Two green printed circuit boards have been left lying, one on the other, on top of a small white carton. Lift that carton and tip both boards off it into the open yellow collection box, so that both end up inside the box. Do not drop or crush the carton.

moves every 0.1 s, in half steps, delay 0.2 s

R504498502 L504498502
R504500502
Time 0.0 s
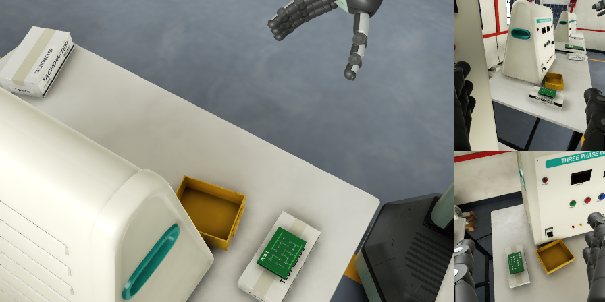C554 R537635399441550437428501569126t500425645i523574647m500574647r477574647e595633507 L636664308402507519519502598126t500576645i523426647m500426647r477426647e761704319

R504508502e498510499 L503496499e496506494
R502516501e498520499 Le493512486
R502522501e498526499 Le491516481
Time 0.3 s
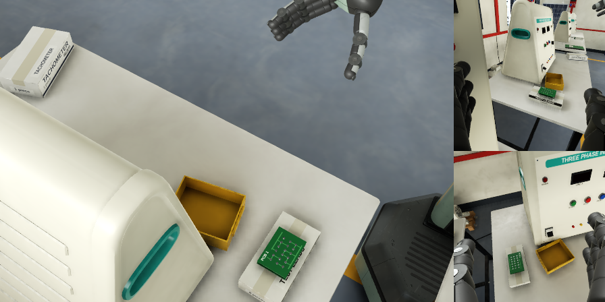C554 R537636399441550437428501569126t500425645i523574647m500574647r477574647e595633507 L637664308402507518519502598126t500576645i523426647m500426647r477426647e761704319

R503528499e498532499 Le490518478
R504532500e498536499 Le488520477
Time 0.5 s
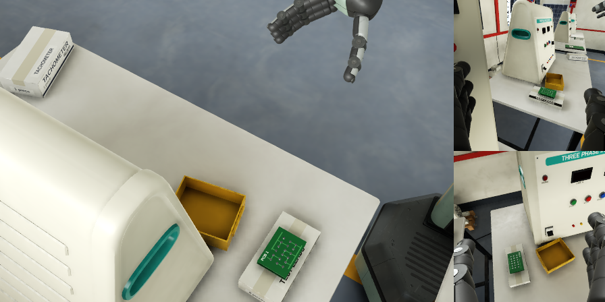C554 R537638399441550437428501569126t500425645i523574647m500574647r477574647e595635507 L637664308402507518519502598126t500576645i523426647m500426647r477426647e760705318

R504534502e498536499 Le488520477
R504532502e498534499 Le488518477
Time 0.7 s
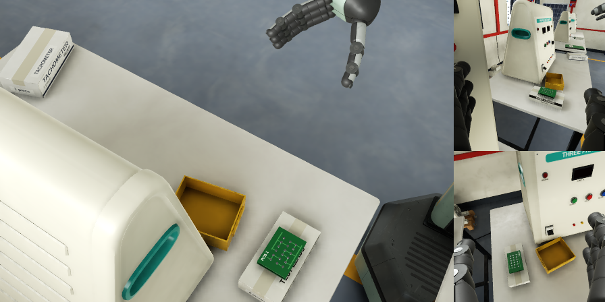C554 R536641398441550437428501569126t500425645i523574647m500574647r477574647e595638507 L636664308402507518519502598126t500576645i523426647m500426647r477426647e759707315

R502528501e498530499 Le491516481
R502522501e498524499 Le493512486
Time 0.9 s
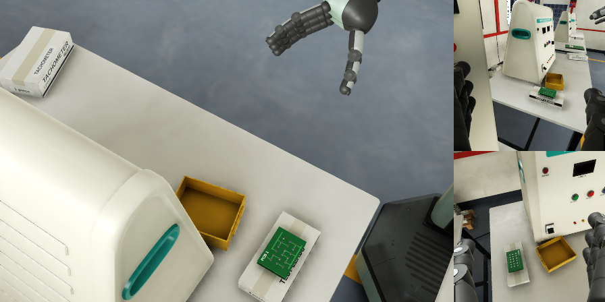C554 R537645398441550437428501569126t500425645i523574647m500574647r477574647e595642507 L636664308402507518519502598126t500576645i523426647m500426647r477426647e758709313

R504512502e500514500 Le495508491
Re499508502
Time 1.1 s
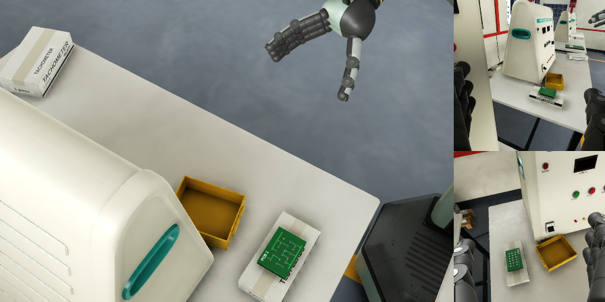C554 R537649398441550437428501569126t500425645i523574647m500574647r477574647e595646507 L636664308402507518519502598126t500576645i523426647m500426647r477426647e757711311

L504500502
hold
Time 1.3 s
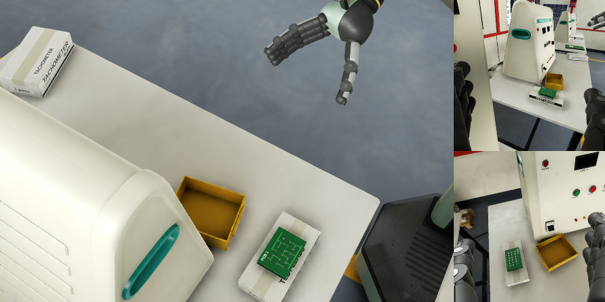C554 R536650399441550437428501569126t500425645i523574647m500574647r477574647e595648507 L636664308402507518519502598126t500576645i523426647m500426647r477426647e756711309

hold
hold
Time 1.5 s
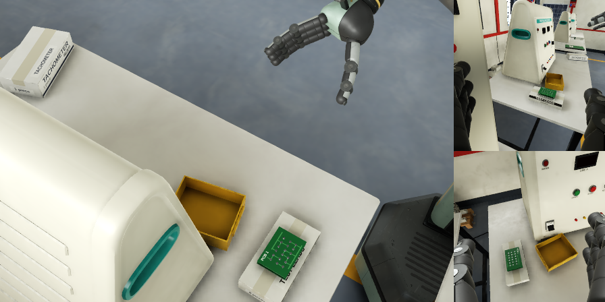C554 R537650399441550437428501569126t500425645i523574647m500574647r477574647e595648507 L637664308402507518519502598126t500576645i523426647m500426647r477426647e756712309

R504524491
R506552481503498499500
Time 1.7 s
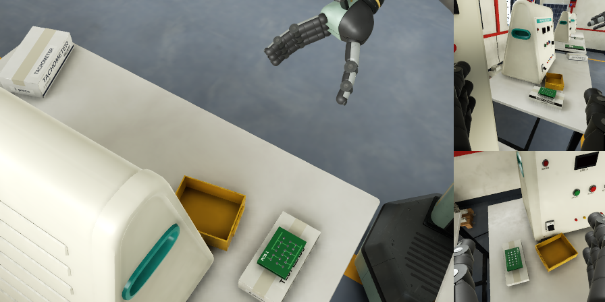C554 R537650399441550437428501569126t500425645i523574647m500574647r477574647e595648507 L637664308402507518519502598126t500576645i523426647m500426647r477426647e756712309

R507574473505496498500
R507588468506496496500
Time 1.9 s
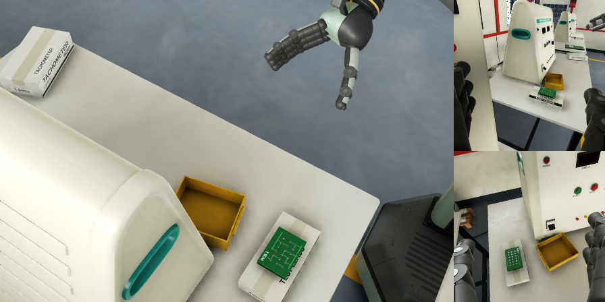C554 R537654397441551437428501569126t500425645i523574647m500574647r477574647e595648507 L637664308402507518519502598126t500576645i523426647m500426647r477426647e756712309

R507596464507494494500
R508598462509494495500e474504484
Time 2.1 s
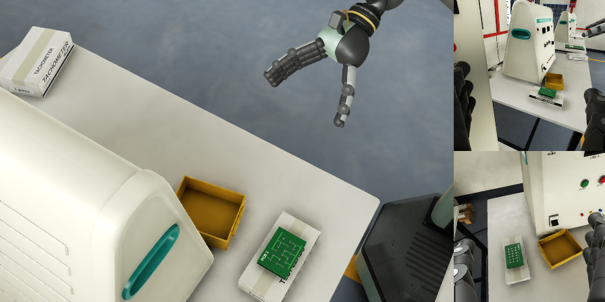C554 R537663394443553437426501568126t500425645i523574647m500574647r477574647e595648507 L637664308402507518519502598126t500576645i523426647m500426647r477426647e756712309

R510596463509494495500e466502477
R510596463509492493500e464498473
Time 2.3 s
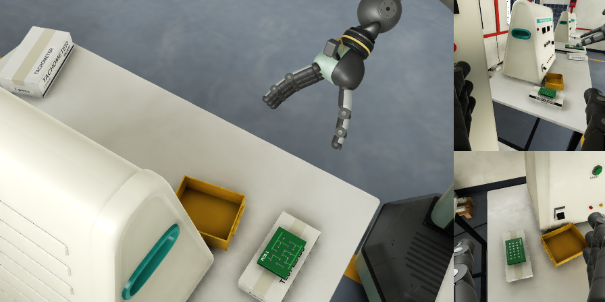C554 R538674390446556437425500566126t500425645i523574647m500574647r477574647e593648506 L637664308402507518519502598126t500576645i523426647m500426647r477426647e756712309

R507600464509492493500e458502471
R507598464509492493500e456504466
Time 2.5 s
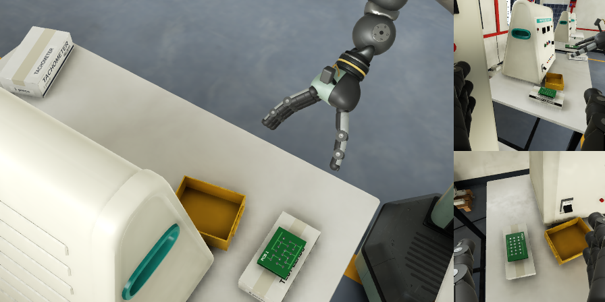C554 R539685385449559438423500564126t500425645i523574647m500574647r477574647e590648504 L636664308402507518519502598126t500576645i523426647m500426647r477426647e756712309

R508598466509494493500
R510600467509494493500
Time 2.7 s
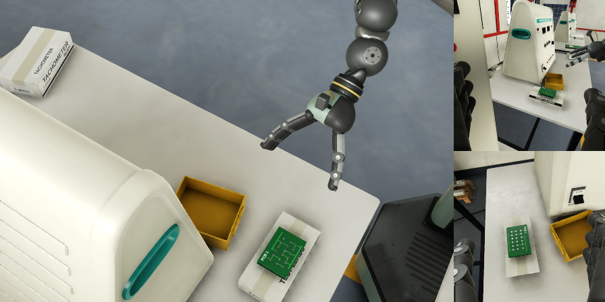C554 R539696381452563439421500561126t500425645i523574647m500574647r477574647e586648500 L637663308402507518519502598126t500576645i523426647m500426647r477426647e756712309

R509590469509492495500
R507582475508494497500
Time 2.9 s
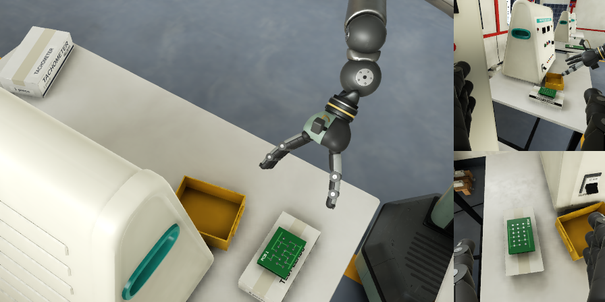C554 R540707377456567440420500559126t500425645i523574647m500574647r477574647e581648496 L637664308402507518519502598126t500576645i523426647m500426647r477426647e756712310

R505564483505496498500
R505548489503496497500
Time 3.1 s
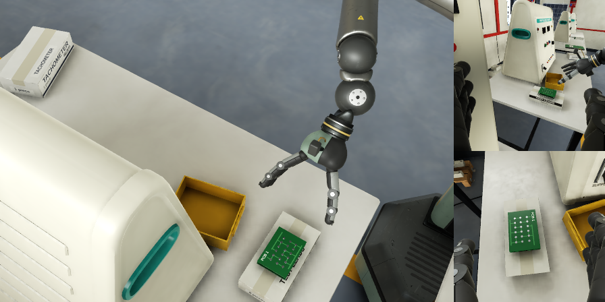C554 R541717374459569441418500557126t500425645i523574647m500574647r477574647e576649491 L636664308402507518519502598126t500576645i523426647m500426647r477426647e756712309

R504524495
hold
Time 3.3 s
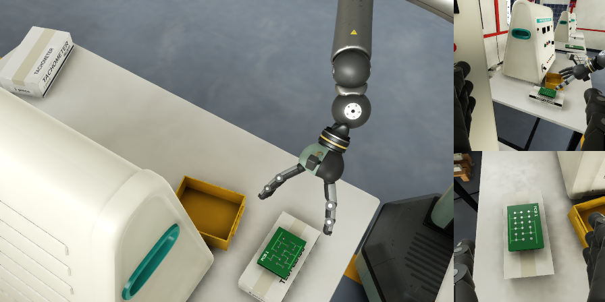C554 R541724372460571441417500556126t500425645i523574647m500574647r477574647e573649488 L636664308402507518519502598126t500576645i523426647m500426647r477426647e756712309

hold
hold
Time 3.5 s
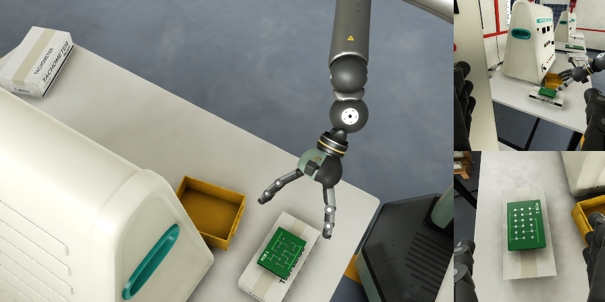C554 R541726372461571442417500555126t500425645i523574647m500574647r477574647e572650486 L636664308402507518519502598126t500576645i523426647m500426647r477426647e756712309

hold
hold
R503494499
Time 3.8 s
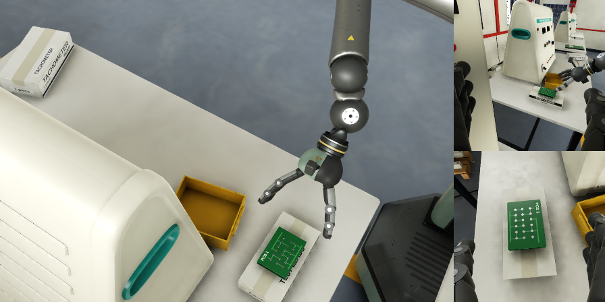C554 R541726372461571442417500555126t500425645i523574647m500574647r477574647e572650486 L637664308402507518519502598126t500576645i523426647m500426647r477426647e756712310

hold
hold
hold
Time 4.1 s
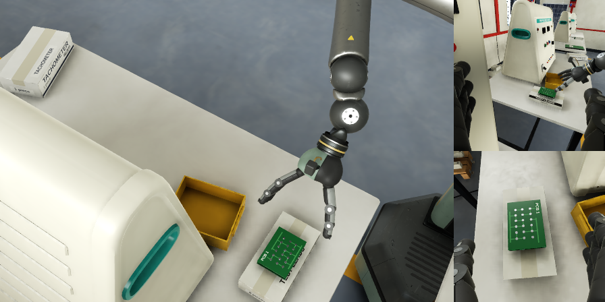C554 R541726371461571442417500555126t500425645i523574647m500574647r477574647e572650486 L637664308402507518519502598126t500576645i523426647m500426647r477426647e756712310

R496514485t500502500i500499500m500499500r500499500
R487530468t500506502i500497501m500497501r500497501
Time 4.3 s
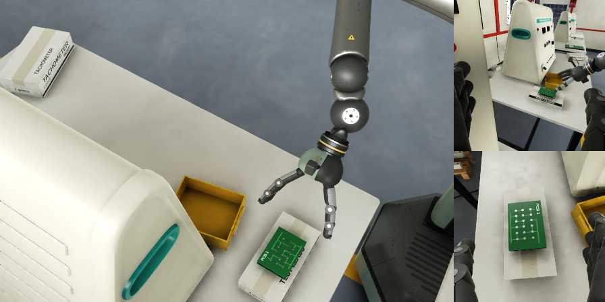C554 R541726371461571442417500555126t500425645i523574647m500574647r477574647e571650486 L637664308402507518519502598126t500576645i523426647m500426647r477426647e756712310

R483546460t500501500i500499500m500499500r500499500
R481558459t500503501i500499500m500499500r500499500
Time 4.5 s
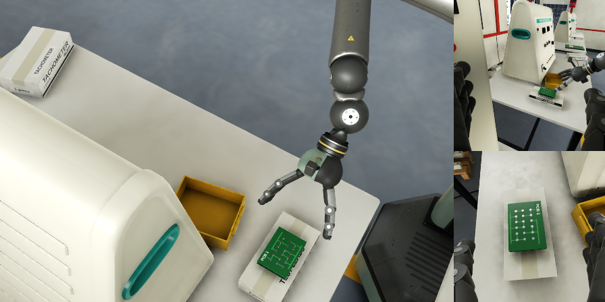C554 R541727370461571441417500555126t500425645i523573647m500573647r477573647e570650485 L637664308402507518519502598126t500576645i523426647m500426647r477426647e756712309

R484566467501498503500t500509503i500495502m500495502r500495502
R489568476t500499500i500501500m500501500r500501500
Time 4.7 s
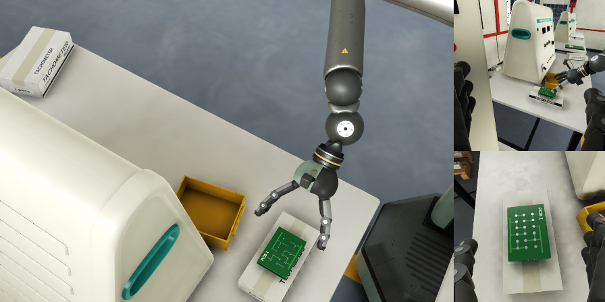C554 R539732365461571441417500555126t500428646i523572647m500572647r477572647e567652479 L637664308402507518519502598126t500576645i523426647m500426647r477426647e756712309

R495560487t500504501i500498501m500498501r500498501
R498550495t500509502i500495501m500495501r500495501
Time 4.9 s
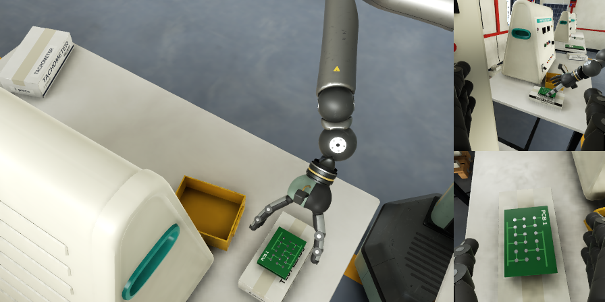C554 R537740361461571442416500555124t500430647i523571647m500571647r477571647e563654473 L636664308402507518519502598126t500576645i523426647m500426647r477426647e756712309

R500536500t500513503i500493502m500493502r500493502
R502522501
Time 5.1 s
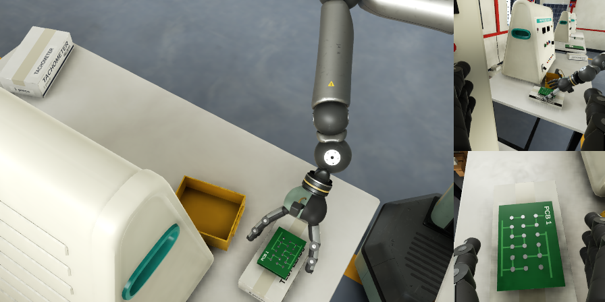C554 R536747359462571441416500555123t500431647i523571648m500571648r477571648e561657469 L636664308402507518519502598126t500576645i523426647m500426647r477426647e756712309

R502510501t500492497i500505498m500505498r500505498
Rt500486495
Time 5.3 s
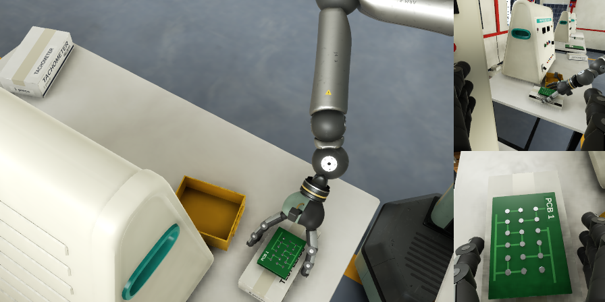C554 R536751359461571441416500555111t500437649i523566649m500566649r477566649e561658467 L637664308402507518519502598126t500576645i523426647m500426647r477426647e756712310

Rt500484494r500506497
Rt500493497
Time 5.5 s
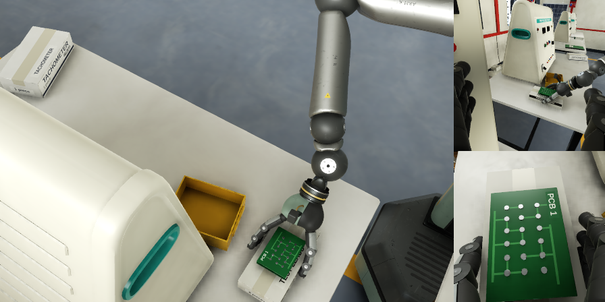C554 R536753359461571441416500555109t500439649i523565649m500565649r477566649e560659466 L637664308402507518519502598126t500576645i523426647m500426647r477426647e756712310

Rt500498499
Rt500501500
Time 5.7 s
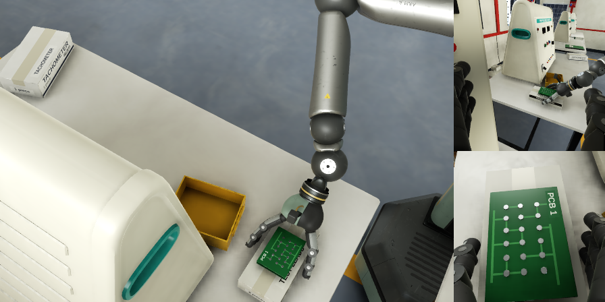C554 R535753359461571442416500555124t500429646i523570647m500570647r477570647e560659466 L637664308402507518519502598126t500576645i523426647m500426647r477426647e756712310

R504498502
hold
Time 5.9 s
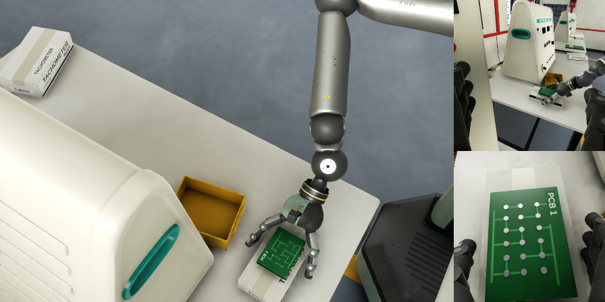C554 R535753359461571442416500555126t500427644i523571647m500571647r477571646e560659466 L637664308402507518519502598126t500576645i523426647m500426647r477426647e756712310

hold
R503500499t500503501i500499500m500499500r500497501
